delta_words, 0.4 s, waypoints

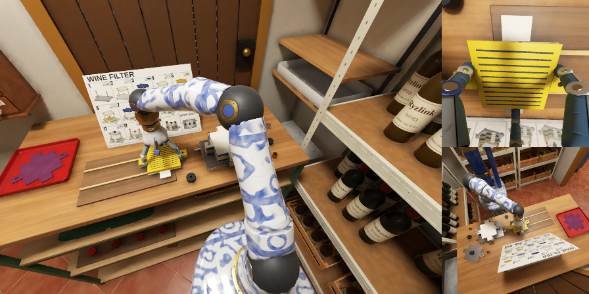R -238 555 466, -2 100 3, -98 -2 20, 122, tips 0 -80 146, 63 39 147, -45 27 147. Base. Camera 592, 0 74 67, 100 0 0

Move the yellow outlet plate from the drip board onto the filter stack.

R right 2 up 46 away 1 tipaway 0 close 15t500519504i479483503m519490497 B500500500
